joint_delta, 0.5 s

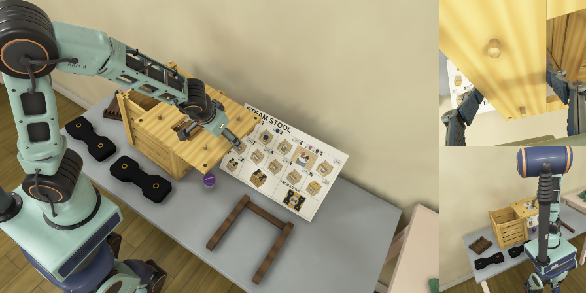R joints 58 6 26 128 24 23 -48, 452 -203 355, 47 -6 -88, 9 100 -2, 105. Torso joints 406. Base. Camera -123 -533 1116, 55 32 -78, 56 -82 6

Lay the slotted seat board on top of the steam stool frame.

R296498502504261457921490
